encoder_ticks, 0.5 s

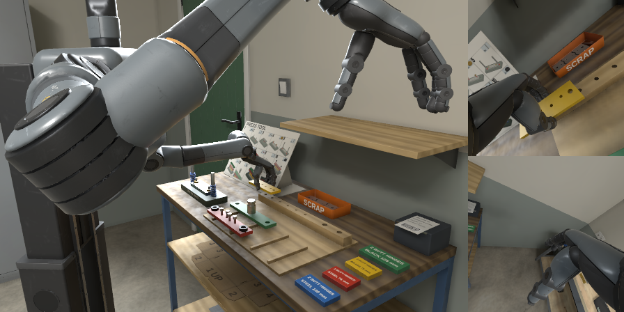R joints 45 72 -12 123 70 -98 48, 546 -266 527, 0 0 -100, 100 0 0, 96, tips 17 -13 122, 29 106 123, 6 107 125, -18 107 121. L joints -19 24 25 100 21 -56 15, 378 604 87, 1 0 -100, -81 -59 0, 42, tips 17 -19 123, 26 -77 124, 6 -77 124, -15 -77 121. Torso joints 792. Base. Camera 391 -765 590, -9 96 -27, 100 9 -3
2564,2871,1913,3451,2845,935,2590,96,17,-13,122,29,106,123,6,107,125,-18,107,121,1836,2323,2331,3183,2285,1412,2222,42,17,-19,123,26,-77,124,6,-77,124,-15,-77,121,792,0,0,2048

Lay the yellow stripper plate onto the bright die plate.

2560,2873,1917,3452,2846,937,2589,96,17,-13,122,29,106,124,6,107,125,-18,107,121,1666,2342,2459,3297,2459,1395,2132,27,19,-50,113,24,-58,120,6,-69,122,-15,-72,120,792,0,0,2048
